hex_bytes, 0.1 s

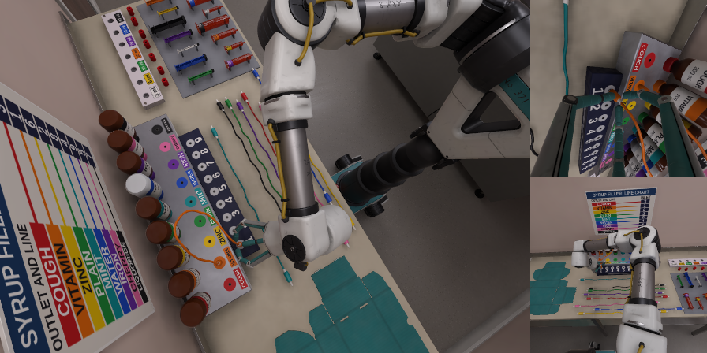R -21 705 -3, -58 81 -11, -80 -59 -13, 20, tips 0 -14 199, 15 8 199, -15 10 199. Base. Camera 784, 6 96 26, 100 -7 0

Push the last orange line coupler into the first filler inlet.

800800800800800800E558007E2803800800800800800800800800800
